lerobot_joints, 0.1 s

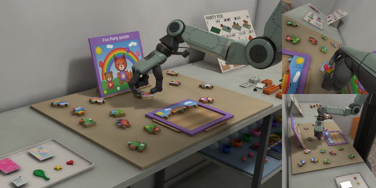R joints 27 17 80 33 -79 -63, 611 -142 61, 0 0 -100, 82 57 1, 20, tips 23 28 130, 23 82 131, 8 52 79, -13 50 71. Torso joints 771. Base. Camera 302 1242 585, 21 -91 -35, -97 -25 6
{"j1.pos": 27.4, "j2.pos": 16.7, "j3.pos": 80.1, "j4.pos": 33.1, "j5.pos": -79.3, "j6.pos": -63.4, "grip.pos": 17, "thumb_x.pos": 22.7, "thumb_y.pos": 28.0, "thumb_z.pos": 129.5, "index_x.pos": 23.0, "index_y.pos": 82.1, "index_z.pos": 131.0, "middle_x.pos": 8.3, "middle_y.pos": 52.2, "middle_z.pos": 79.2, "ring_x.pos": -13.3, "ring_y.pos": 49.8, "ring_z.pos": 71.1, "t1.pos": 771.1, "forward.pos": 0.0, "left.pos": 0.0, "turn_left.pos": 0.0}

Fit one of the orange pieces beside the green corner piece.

{"j1.pos": 25.7, "j2.pos": 9.9, "j3.pos": 92.2, "j4.pos": 28.3, "j5.pos": -77.6, "j6.pos": -48.8, "grip.pos": 5, "thumb_x.pos": 23.3, "thumb_y.pos": 39.0, "thumb_z.pos": 125.6, "index_x.pos": 24.7, "index_y.pos": 70.1, "index_z.pos": 126.5, "middle_x.pos": 8.2, "middle_y.pos": 52.2, "middle_z.pos": 76.5, "ring_x.pos": -13.3, "ring_y.pos": 50.1, "ring_z.pos": 69.3, "t1.pos": 771.1, "forward.pos": -0.2, "left.pos": 0.0, "turn_left.pos": 0.0}
